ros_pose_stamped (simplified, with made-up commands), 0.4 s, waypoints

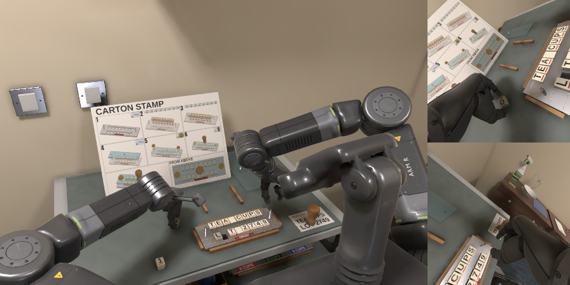R 437 -119 110, 0 -1 -100, 2 -100 1, 13, tips 16 27 125, 15 67 125, 6 44 74, -10 40 66, -22 39 59. L 526 145 38, 4 -2 -100, -85 52 -4, 18, tips 15 -23 125, 15 -70 125, 6 -43 74, -10 -40 66, -21 -39 60. Base. Camera -158 330 723, 78 -34 -52, -38 -93 4
right_pose: {position: {x: 0.4373, y: -0.1185, z: 0.1100}, orientation: {x: 1.000, y: 0.009, z: 0.000, w: 0.003}}
right_gripper: {position: 0.0130}
right_thumb: {thumb_x: 0.0155, thumb_y: 0.0271, thumb_z: 0.1248}
right_index: {index_x: 0.0155, index_y: 0.0667, index_z: 0.1253}
right_middle: {middle_x: 0.0062, middle_y: 0.0436, middle_z: 0.0739}
right_ring: {ring_x: -0.0101, ring_y: 0.0402, ring_z: 0.0659}
right_little: {little_x: -0.0217, little_y: 0.0394, little_z: 0.0594}
left_pose: {position: {x: 0.5256, y: 0.1447, z: 0.0381}, orientation: {x: -0.490, y: 0.871, z: -0.019, w: 0.012}}
left_gripper: {position: 0.0182}
left_thumb: {thumb_x: 0.0149, thumb_y: -0.0234, thumb_z: 0.1246}
left_index: {index_x: 0.0153, index_y: -0.0700, index_z: 0.1253}
left_middle: {middle_x: 0.0061, middle_y: -0.0433, middle_z: 0.0744}
left_ring: {ring_x: -0.0097, ring_y: -0.0398, ring_z: 0.0659}
left_little: {little_x: -0.0214, little_y: -0.0392, little_z: 0.0597}
base: {forward: 0.0000, left: 0.0000, turn_left: 0.000}

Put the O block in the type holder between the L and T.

right_pose: {position: {x: 0.4370, y: -0.1186, z: 0.1102}, orientation: {x: 1.000, y: 0.009, z: 0.000, w: 0.003}}
right_gripper: {position: 0.0127}
right_thumb: {thumb_x: 0.0154, thumb_y: 0.0273, thumb_z: 0.1248}
right_index: {index_x: 0.0154, index_y: 0.0664, index_z: 0.1252}
right_middle: {middle_x: 0.0061, middle_y: 0.0429, middle_z: 0.0733}
right_ring: {ring_x: -0.0101, ring_y: 0.0404, ring_z: 0.0659}
right_little: {little_x: -0.0215, little_y: 0.0392, little_z: 0.0588}
left_pose: {position: {x: 0.5257, y: 0.1445, z: 0.0328}, orientation: {x: -0.490, y: 0.871, z: -0.019, w: 0.012}}
left_gripper: {position: 0.0138}
left_thumb: {thumb_x: 0.0149, thumb_y: -0.0294, thumb_z: 0.1246}
left_index: {index_x: 0.0153, index_y: -0.0650, index_z: 0.1253}
left_middle: {middle_x: 0.0058, middle_y: -0.0431, middle_z: 0.0737}
left_ring: {ring_x: -0.0097, ring_y: -0.0397, ring_z: 0.0658}
left_little: {little_x: -0.0213, little_y: -0.0392, little_z: 0.0598}
